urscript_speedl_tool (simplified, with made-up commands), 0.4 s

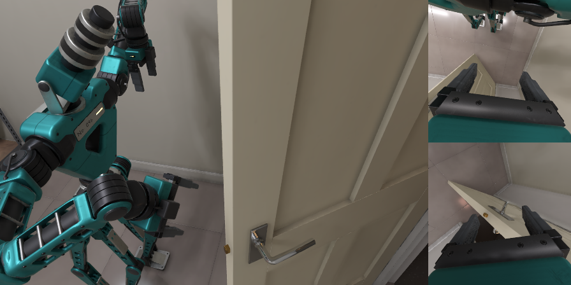R -92 545 393, 45 77 44, 33 -61 72, 94. L -252 506 888, 0 100 0, 25 0 97, 94. Camera 1757, -3 67 74, 100 4 0

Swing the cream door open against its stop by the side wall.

right: speedl(in_tool([-0.207, -0.087, -0.070, -0.54, -0.21, 0.22]), a=5)
right: rq_move(0)
left: speedl(in_tool([0.000, 0.000, 0.000, 0.00, 0.00, 0.00]), a=5)
left: rq_move(0)
